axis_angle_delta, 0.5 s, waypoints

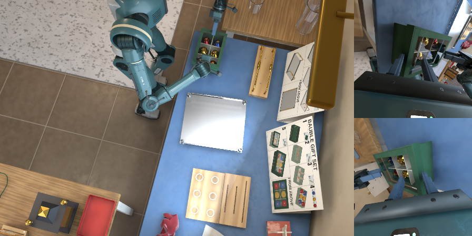R 385 -77 107, 4 62 -78, -5 -78 -62, 46. L 398 118 106, -4 -63 -77, -5 -77 64, 47. Base. Camera 406 -976 1802, -6 31 -95, 98 19 0

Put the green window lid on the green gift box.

right position: -0.1 0.6 -1.0; rotation: 1.00 -0.07 0.00 1.1; gripper: 4.4
left position: -0.1 -0.6 -1.0; rotation: -0.99 -0.02 -0.15 1.2; gripper: 4.5
base: 0.0 0.0 0.0
